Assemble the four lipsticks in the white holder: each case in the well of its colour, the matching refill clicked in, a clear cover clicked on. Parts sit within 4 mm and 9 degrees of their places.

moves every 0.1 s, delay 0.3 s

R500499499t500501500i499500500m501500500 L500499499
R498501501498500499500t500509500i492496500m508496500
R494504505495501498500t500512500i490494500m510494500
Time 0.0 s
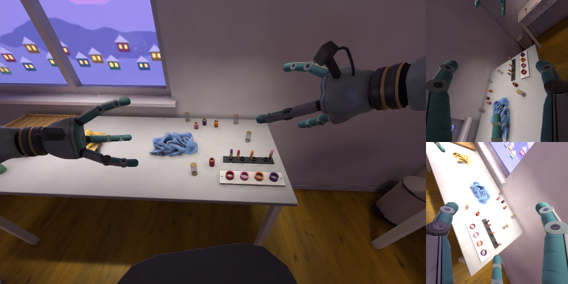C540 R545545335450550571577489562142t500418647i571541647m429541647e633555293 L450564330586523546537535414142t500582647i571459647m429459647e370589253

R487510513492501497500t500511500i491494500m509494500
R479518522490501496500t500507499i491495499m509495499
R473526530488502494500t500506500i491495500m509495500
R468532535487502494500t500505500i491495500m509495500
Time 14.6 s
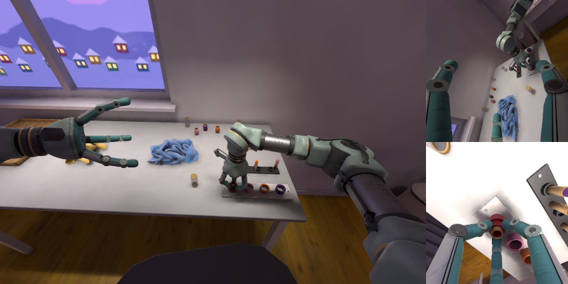C540 R524638348501600501595499531019t500483645i515509645m485508645e590578323 L450564330586523546537535414142t500582647i571459647m429459647e370589252

Rm533481473
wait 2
R501497499t500515493i481488489m519490489
R501496499t500499500i499500500m500499500
Rt500499500i501501500m499500500
R501497500t500498500i502501500m498501500
R501493499t500497499i502501499m498502499
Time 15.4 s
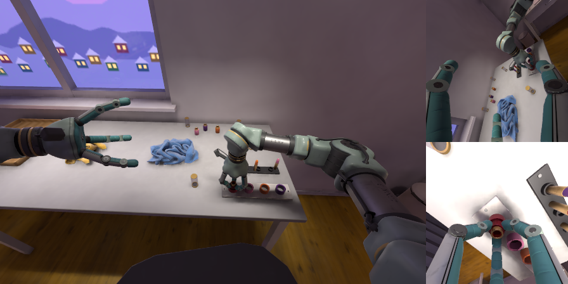C540 R524638348501600501595499531019t500482645i515509646m485508645e590578323 L450564330586523546537535414142t500582647i571459647m429459647e370589252

R501487500t500494500i505503500m495503500
R503477504500497501500i505503500m495503500
R506469511499495501500t500496501m496503501
R512466525500492500500
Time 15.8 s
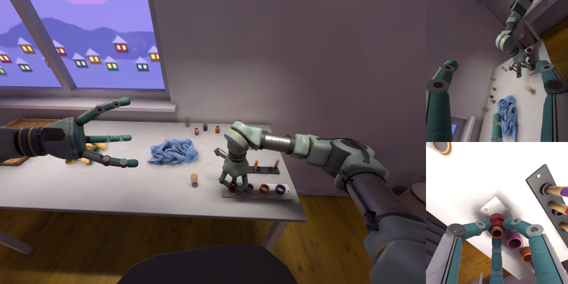C540 R524637348501600501595499531025t500479645i518511646m482510646e590577323 L450564330586523546537535414142t500582647i571459647m429459647e370589252

R517470536500490500500t500499501i501501501
R521479545500489500500
R522487546500489501500i501500500
R519496541500489501500
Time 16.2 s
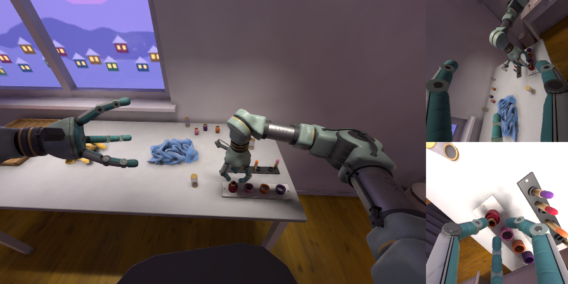C540 R526627352500600500593500536036t500473646i523513646m477513646e591570324 L450564330586523546537535414142t500582647i571459647m429459647e370589252

R516502533500489501500
R510505521500490500500
R506506511501491500500
R503504504
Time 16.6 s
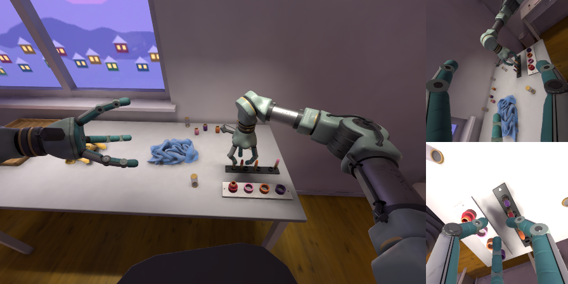C540 R533622369500600500587500549038t500473647i523514646m477513646e589563325 L450564330586523546537535414142t500582647i571459647m429459647e370589252

hold
R501500499
R500499499500500500500
R500499499
